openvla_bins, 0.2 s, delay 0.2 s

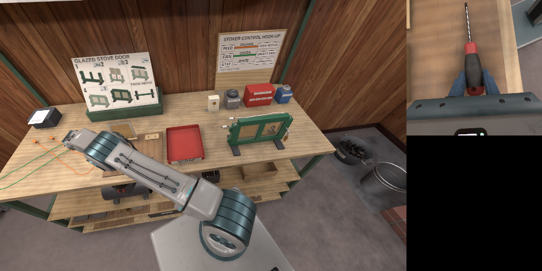R -436 135 865, 48 51 71, 15 75 -64, 33. Base. Head -28 50. Camera 777, 0 -64 -77

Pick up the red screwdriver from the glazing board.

127 113 102 110 94 149 54 128 128 128 128 128
